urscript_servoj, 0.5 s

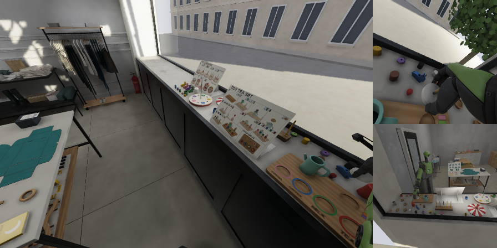R joints 51 36 60 -86 38, 611 -554 131, 1 -1 -100, 48 -88 1, 51, tips 16 12 125, 24 78 125, 7 78 125, -10 42 56. Torso joints 749. Base. Camera 124 28 600, 73 26 -63, 34 -94 0
servoj([0.8923, 0.6324, 1.0519, -1.5034, 0.6563])
rq_move(120)
set_thumb([0.016, 0.012, 0.125])
set_index([0.024, 0.078, 0.125])
set_middle([0.007, 0.078, 0.125])
set_ring([-0.010, 0.042, 0.056])
set_torso([0.749])
set_base([0.000, 0.000, 0.0000])

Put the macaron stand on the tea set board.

servoj([0.8960, 0.6287, 1.0470, -1.5028, 0.6544])
rq_move(159)
set_thumb([0.017, 0.026, 0.123])
set_index([0.024, 0.071, 0.125])
set_middle([0.006, 0.071, 0.123])
set_base([0.000, 0.000, 0.0014])
